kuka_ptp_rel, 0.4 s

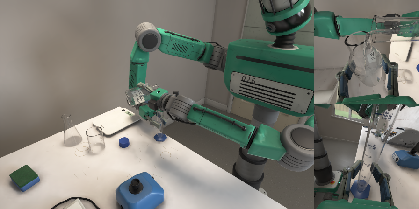R joints 117 23 -23 109 65 -91 1, 379 -325 89, 9 98 -20, 100 -9 0, 25. L joints 75 -13 100 69 -62 -16 -126, 448 -367 258, -2 -100 -8, -19 8 -98, 66. Torso joints 385. Base. Camera 905 194 611, -60 -63 -49, -71 70 -2

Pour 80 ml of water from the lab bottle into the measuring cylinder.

R: GRIP(18.9)
L: PTP_REL {A1 -0.01, A2 0.05, A3 0.04, A4 0.15, A5 -0.12, A6 0.10, A7 -0.31}
L: GRIP(56.1)
